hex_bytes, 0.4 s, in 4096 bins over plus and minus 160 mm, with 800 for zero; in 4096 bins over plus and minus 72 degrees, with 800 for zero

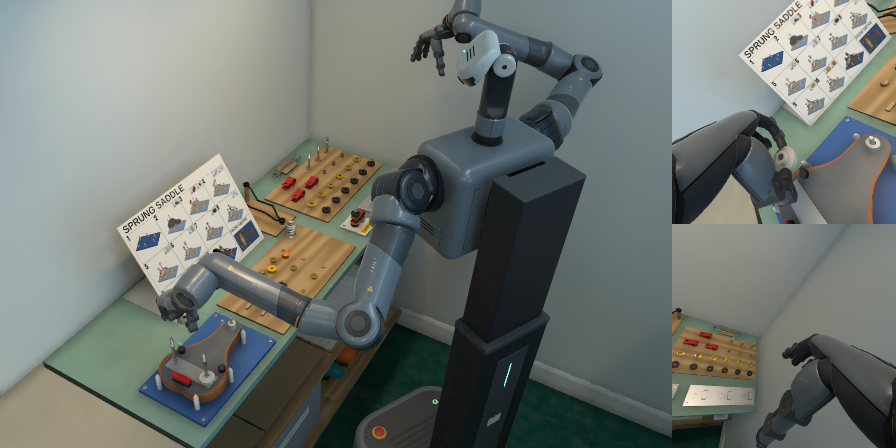R 299 787 1777, 0 100 0, -54 0 84, 96, tips 17 -13 122, 29 106 123, 6 107 125, -18 107 121. L -324 1131 1051, 2 100 0, 73 -1 -68, 16, tips 16 -24 108, 26 -67 109, 6 -45 64, -14 -42 57. Base. Camera 1287, 2 62 79, 100 -3 0

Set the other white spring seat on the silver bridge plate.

8008008008008008000008008008008008008008008008008008008005D08927F47FD8076BCFF5800800800800800800800800800800800800800800800
